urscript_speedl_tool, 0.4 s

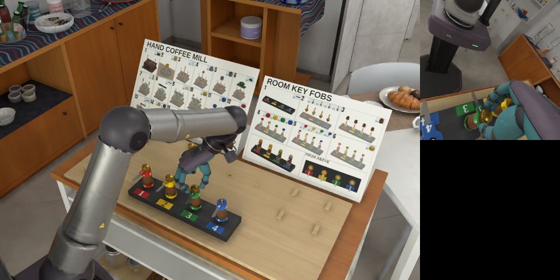R -57 836 862, 0 100 1, -98 0 -19, 29, tips 15 25 124, 23 69 125, 7 69 126, -10 40 66, -21 39 60. Base. Camera 1783, -1 61 79, 100 1 0

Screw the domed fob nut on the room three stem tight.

speedl(in_tool([0.000, -0.001, -0.001, -0.01, -0.01, -1.14]), a=5)
rq_move(179)
set_thumb([0.000, 0.000, 0.000])
set_index([0.000, 0.000, 0.000])
set_middle([0.000, 0.000, 0.000])
set_ring([0.000, 0.000, 0.000])
set_little([0.000, 0.000, 0.000])
set_base([0.000, 0.000, 0.000])
